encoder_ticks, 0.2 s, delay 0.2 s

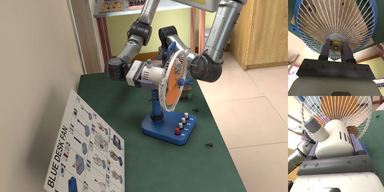R joints 38 -11 -42 56 103 -80 113, 446 216 238, -51 86 -6, 82 46 -34, 69. L joints 31 10 -94 117 -148 101 117, 179 -51 89, -1 -2 -100, 25 -97 1, 33. Torso joints 464. Base. Camera 983 1041 812, -42 -72 -55, -83 55 -9
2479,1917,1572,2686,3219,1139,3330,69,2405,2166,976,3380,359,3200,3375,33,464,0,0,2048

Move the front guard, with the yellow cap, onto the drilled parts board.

2480,1917,1571,2685,3218,1139,3329,59,2407,2168,971,3381,358,3194,3382,48,465,0,0,2048
